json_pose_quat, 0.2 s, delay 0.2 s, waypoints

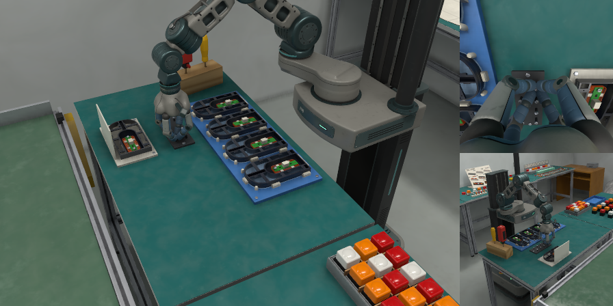R 547 -159 836, 0 0 -100, 68 -73 0, 7, tips 0 -13 157, 13 0 157, 0 13 157, -13 0 157. Base. Camera 936 941 1675, -37 -69 -62, -88 47 -1
{"arm": {"position": [0.547, -0.159, 0.836], "rotation": [0.001, -0.930, -0.368, 0.000], "gripper": 0.007, "thumb": [0.000, -0.013, 0.157], "index": [0.013, 0.000, 0.157], "middle": [0.000, 0.013, 0.157], "ring": [-0.013, 0.000, 0.157]}, "base": [0.000, 0.000, 0.000]}

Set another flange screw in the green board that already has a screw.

{"arm": {"position": [0.543, -0.145, 0.866], "rotation": [-0.001, -0.931, -0.364, -0.002], "gripper": 0.004, "thumb": [0.000, -0.011, 0.157], "index": [0.012, 0.000, 0.157], "middle": [0.000, 0.011, 0.156]}, "base": [-0.001, 0.000, 0.000]}
